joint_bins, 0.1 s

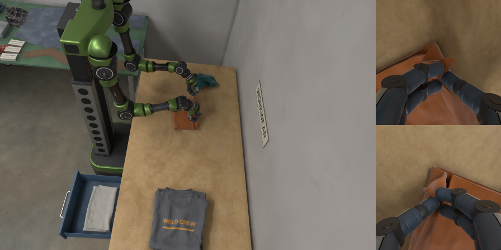R joints -9 5 99 15 -54 154, 601 -123 899, 22 1 -97, -85 -49 -20, 0, tips 0 -7 145, 12 5 146, -12 7 146. L joints -10 3 102 14 -53 159, 583 108 900, 23 -5 -97, 87 -45 22, 0, tips 0 12 145, 12 -2 147, -12 -2 146. Torso joints 683. Base. Camera 425 -1239 2432, 7 57 -82, 99 3 10

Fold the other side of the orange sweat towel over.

128 121 133 129 133 126 0 128 128 128 128 128 128 128 128 128 127 121 132 129 135 126 0 128 128 128 128 128 128 128 128 128 128 128 128 128
